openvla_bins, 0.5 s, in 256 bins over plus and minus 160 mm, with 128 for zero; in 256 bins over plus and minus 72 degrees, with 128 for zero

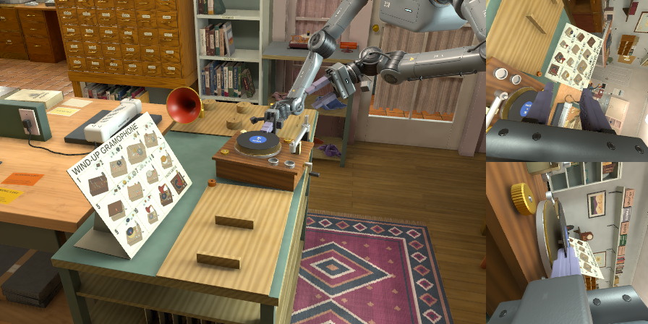R 81 -113 1589, -33 45 -83, 0 -88 -48, 2. L 214 -195 1283, -85 53 2, -48 -74 -47, 43. Base. Camera 798, -1 -87 -49

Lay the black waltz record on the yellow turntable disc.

127 129 128 131 128 127 0 128 128 128 128 128 128 116 128 128 128
